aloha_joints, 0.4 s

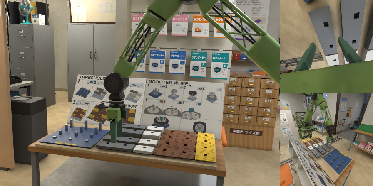R joints -1 45 104 1 31 0, 852 16 64, -1 0 -100, 1 -100 -1, 70. Torso joints 586. Base. Camera 491 1097 478, 23 -95 -19, -97 -24 3
[-0.019, 0.789, 1.823, 0.010, 0.540, 0.002, 0.67, 0.586, 0.000, 0.000, 0.000]

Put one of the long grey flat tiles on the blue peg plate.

[-0.021, 0.803, 1.822, 0.003, 0.518, 0.010, 0.67, 0.586, 0.000, 0.000, 0.000]
